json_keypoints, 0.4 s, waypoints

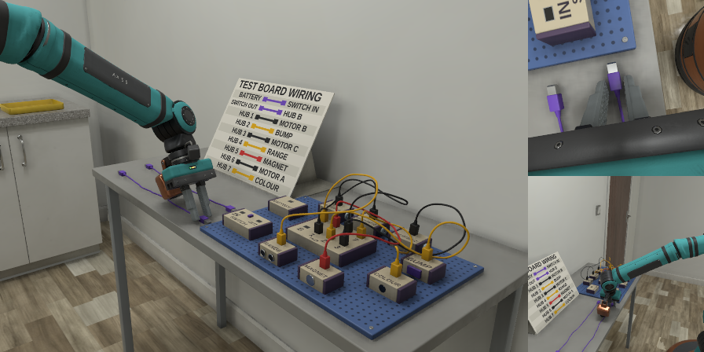R 594 -254 777, -21 -40 -89, -88 47 0, 22. Camera -285 -760 1199, 88 35 -31, 37 -93 0
{"arm": {"points": [619.3, -205.1, 883.7, 612.0, -263.3, 777.0, 575.1, -243.8, 777.0]}}

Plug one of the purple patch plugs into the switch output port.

{"arm": {"points": [619.2, -206.1, 890.7, 602.6, -258.9, 783.7, 585.0, -249.6, 783.7]}}
